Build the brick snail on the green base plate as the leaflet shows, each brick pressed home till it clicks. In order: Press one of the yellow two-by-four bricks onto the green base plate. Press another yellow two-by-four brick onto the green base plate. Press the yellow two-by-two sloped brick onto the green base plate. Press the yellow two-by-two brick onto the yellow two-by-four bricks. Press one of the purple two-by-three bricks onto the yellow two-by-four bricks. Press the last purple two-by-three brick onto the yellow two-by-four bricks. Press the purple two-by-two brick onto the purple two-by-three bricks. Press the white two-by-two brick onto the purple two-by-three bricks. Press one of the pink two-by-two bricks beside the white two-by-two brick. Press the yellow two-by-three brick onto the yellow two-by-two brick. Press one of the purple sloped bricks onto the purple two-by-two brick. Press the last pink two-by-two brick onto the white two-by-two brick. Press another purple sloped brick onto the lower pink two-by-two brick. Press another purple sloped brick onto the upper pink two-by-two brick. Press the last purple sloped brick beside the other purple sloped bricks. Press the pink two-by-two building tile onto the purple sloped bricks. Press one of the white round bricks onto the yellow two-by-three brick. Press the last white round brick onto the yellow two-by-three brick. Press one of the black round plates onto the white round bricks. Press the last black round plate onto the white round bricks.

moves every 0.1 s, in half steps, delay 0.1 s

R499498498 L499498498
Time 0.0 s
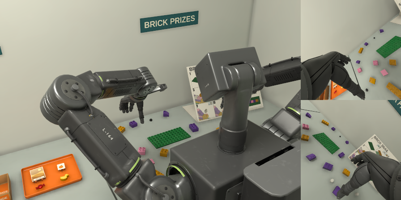C528 R582657519500600500449500586080t513490603i518589604m503590605r489590602l476588586e644581452 L483636478500600500552500414081t513510603i518411604m503410605r489410602l476412586e449578398

hold
Li501500500r500509501l500502501
Lm501500500r500536496l502520506
Li502500500m502500500r502554473l505545497
Lr502544457l506552473
Lr502521462l504533460
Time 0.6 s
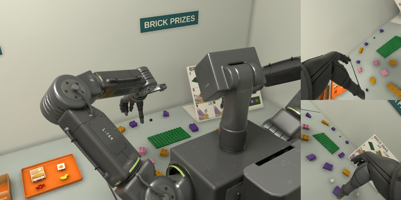C528 R582657519500600500449500586080t513490603i518589604m503590605r489590602l476588586e644581452 L483636478500600500552500414081t513510603i519411604m505410605r490457588l479446589e449578398

Ll502511468
Ll500500488
Lr500500498l501500498
Lr500500498l500500498
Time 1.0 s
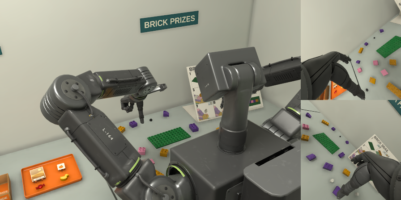C528 R582657519500600500449500586080t513490603i518589604m503590605r489590602l476588586e644581452 L483636478500600500552500414081t513511603i520411604m505410605r491467559l482468552e449578398

Ri501500500r500491501l500498501 Ll500500498
Rm501500500r500464495l502480506 Lr500500498
Ri502500500m502500500r502446473l505455497 Ll500499499
Rr502456456l506448473
Rl503467461 Lr500499499
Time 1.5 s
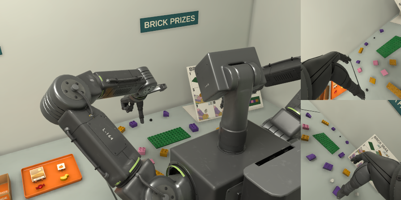C528 R582657519500600500449500586080t513490603i519589604m505590605r490543588l479554589e644581452 L483636478500600500552500414081t513511603i520411604m505410605r491467557l482467550e449578398

Rl502489470
Rl500500486
Rr500501496l501500495
R501496496l500501497 L499498496
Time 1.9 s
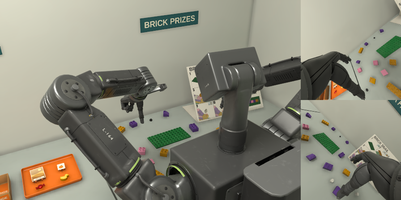C528 R582657519500600500449500586080t513489603i520589604m505590605r491533559l482532552e644581452 L483636478500600500552500414081t513511603i520411604m505410605r492466556l482467550e449578398

R501490496r500501497l500500499e499490502 L499490496e500492500
R501478496l500500499e499480502 L499480496e499480502
R499466498e499466504 L501468498e499468502
R499456498e499456504 L501458498e499458502
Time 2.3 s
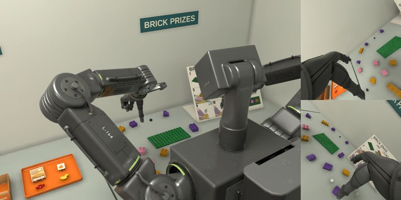C528 R582654519500600500449500586080t513489603i520589604m505590605r491534556l482532550e644578452 L483633478500600500552500414081t513511603i520411604m505410605r492466556l482467550e449575398

R499446498e499450502 L501446498e500450500
R499436498e501446498 L499436498e501444498
R501432498e503446497 L499432496e501444498
R501436498e501446498 L499436496e501444498
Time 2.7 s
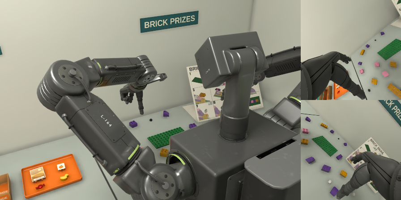C528 R582644519500600500449500586080t513489603i520589604m505590605r491534556l482532550e644570452 L483624478500600500552499414081t513511603i520411604m505410605r492466556l482467550e450566397

R499440498e500448500 L499442496e500446500
R499444498e499448502 L499444498e500448500
R499446498e499448502 L499448498e499448502
R499446496e499448502 L499446498e499448502
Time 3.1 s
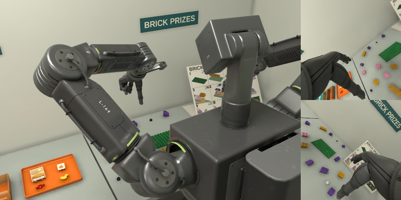C528 R582635519500600500449500586080t513489603i520589604m505590605r491534556l482532550e644561451 L483614478500600500552499414081t513511603i520411604m505410605r492466556l482467550e450558397

R499446496e499446502 L499448498e499448502
R499444496e499446502 L499444498e499446502
R501444498e499446502 L499446498e499446502
R501442498e499446502 L501442496e500446500
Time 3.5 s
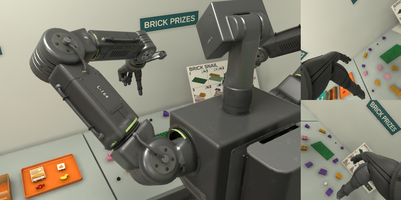C528 R582626519500600500449500586080t513489603i520589604m505590605r491534556l482532550e644552451 L483606478500600500552500414081t513511603i520411604m505410605r492466556l482467550e450549397

R499444498e499446502 L501446496e499448502
R499446496e499446502 L501446496e499448502
R499446496e499446502 L499446498e499446502
R499444496e499446502 L499444498e500446500
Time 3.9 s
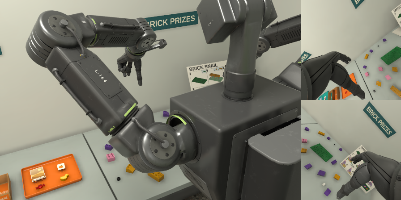C528 R582618519500600500449500586080t513489603i520589604m505590605r491534556l482532550e644545451 L483598478500600500552500414081t513511603i520411604m505410605r492466556l482467550e450542397

R499446498e499446502 L499446498e500446500
R499446498e499448502 L499446496e500448500
R501446498e499448502 L499448496e500448500
R499446496e499448502 L499448496e499448502
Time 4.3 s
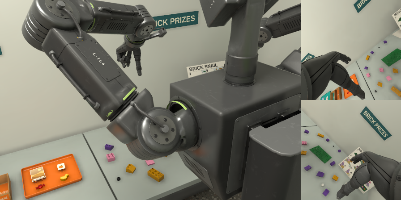C528 R582610519500600500449500586080t513489603i520589604m505590605r491534556l482532550e644537451 L483589478500600500552500414081t513511603i520411604m505410605r492466556l482467550e450533397

R499446496e499446502 L499446496e499448502
R499444496e499446502 L499444496e499448502
R499444498e499446502 L499444498e499448502
R499446498e499448502 L499446498e499448502
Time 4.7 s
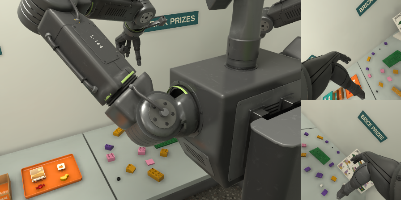C528 R582600519500600500449500586080t513489603i520589604m505590605r491534556l482532550e644526451 L483579478500600500552500414081t513511603i520411604m505410605r492466556l482467550e450522397

R499450498e499448504 L499450498e499448502
R501456496e498448506 L499458496e499450504
R501464496e498454508 L499466496e499456504
R499476496e498468506 L499478496e499470504
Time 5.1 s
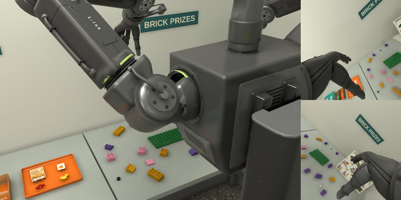C528 R582592519500600500449500586080t513489603i520589604m505590605r491534556l482532550e644517452 L483572478500600500552500414081t513511603i520411604m505410605r492466556l482467550e449514398

hold
hold
hold
hold
B501496499
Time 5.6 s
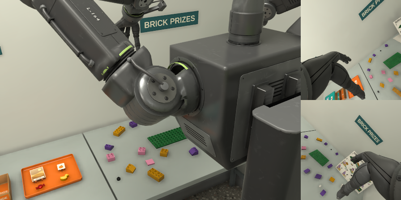C528 R582591519500600500449500586080t513489603i520589604m505590605r491534556l482532550e644515452 L483571478500600500552499414081t513511603i520411604m505410605r492466556l482467550e449512398

B504488498
R502498499 B509477497
B513466495
B516457493
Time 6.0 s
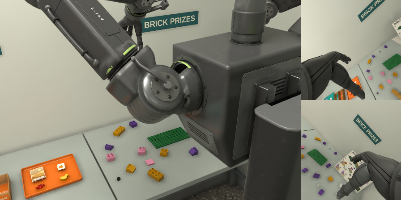C528 R588590524501600500449500586080t513489603i520589604m505590605r491534556l482532550e650515458 L488570484501600500551500414081t513511603i520411604m505410605r492466556l482467550e455512406

B518449492
B520444491
B521441491
B521440491
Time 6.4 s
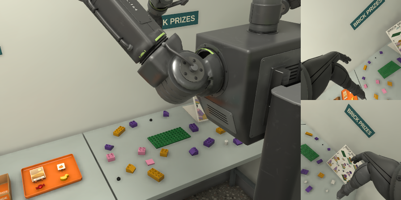C528 R605591541500600500451500587080t513489603i520589604m505590605r491534556l482532550e662515470 L504571503500600500549499413081t513511603i520411604m505410605r492466556l482467550e466512420

B521441491
B520443491
B518448492
B516455493
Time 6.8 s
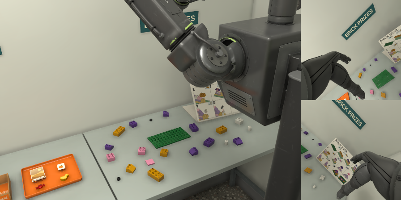C528 R628591561500600500454500589080t513489603i520589604m505590605r491534556l482532550e685515490 L526571526500600499547499411081t513511603i520411604m505410605r492466556l482467550e488512447

B513464494
B510474496
B506485498
B504496498
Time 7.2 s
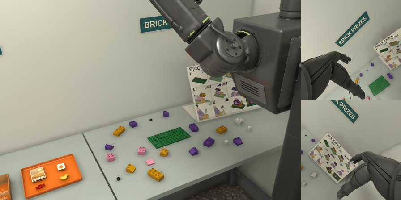C528 R638591570500600500455500589080t513489603i520589604m505590605r491534556l482532550e694515498 L536571536500600499545499411081t513511603i520411604m505410605r492466556l482467550e496512457

B508507493
B518517485
B529526476
B539533469
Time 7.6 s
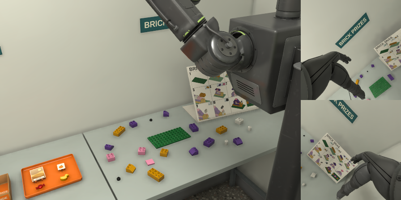C528 R636590569500600500458500591080t513489603i520589604m505590605r491534556l482532550e688515498 L532570539500600500542500409081t513511603i520411604m505410605r492466556l482467550e489512464

B546538464
B549540461
B549540461
B546538463
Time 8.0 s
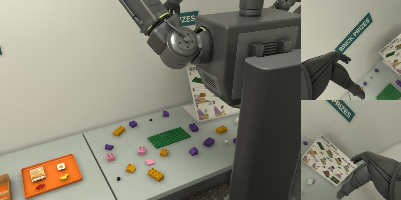C528 R626591576500600500467500594080t513489603i520589604m505590605r491534556l482532550e676515498 L520571556501600499533499406081t513511603i520411604m505410605r492466556l482467550e475512481

B540534468
B531527474
B521518483
hold
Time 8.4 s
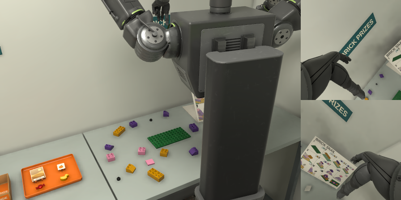C528 R619591582500600500476500597080t513489603i520589604m505590605r491534556l482532550e660515499 L512571571501600499525499403081t513511603i520411604m505410605r492466556l482467550e458512503

hold
hold
L508496494
hold
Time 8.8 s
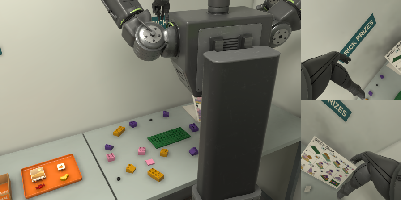C528 R621591581500600500476500597080t513489603i520589604m505590605r491534556l482532550e660515499 L514570570500600500525500403081t513511603i520411604m505410605r492466556l482467550e458512504

hold
hold
hold
hold
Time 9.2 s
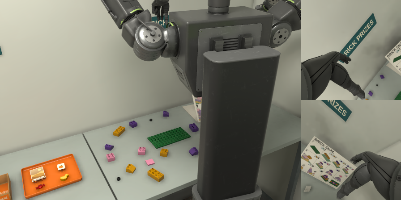C528 R620591582500600500476500597080t513489603i520589604m505590605r491534556l482532550e660515500 L512571572500600499525499403081t513511603i520411604m505410605r492466556l482467550e458512504

hold
L490522493t500495501i500508501m500505500
L473550492t500490501i500513501m500511500
L455584489498500501500t500489501i500514501m500512500
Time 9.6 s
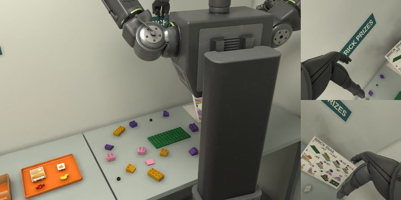C528 R621591581500600500476500597080t513489603i520589604m505590605r491534556l482532550e660515500 L513572571500600500524500403081t513508604i520416605m505413605r492466556l482467550e458512504

L446604486496500501500t500488500i500504500m500512500e464540508
L441618482491500502500t500495500i500504500m500505500e462546509
L439622480489500501500i500499500m500501500e461552511
L440624478492496500500t500492500i500505500m500504500r500500499e454572515
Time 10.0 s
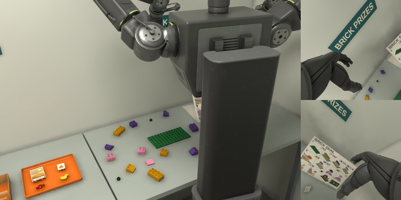C528 R620591582500600500476500597080t513489603i520589604m505590605r491534556l482532550e660515500 L503592569499600496525496403059t513496604i520426606m505425605r492466556l482467550e450520506

L439626480494490498500t500498500i500501500m500502500e449584516
L437628479500482500500t500494500i500502500m500503500
L437628481502476501500t500502500m500499500e458596515
L437628479504472499500e460600509
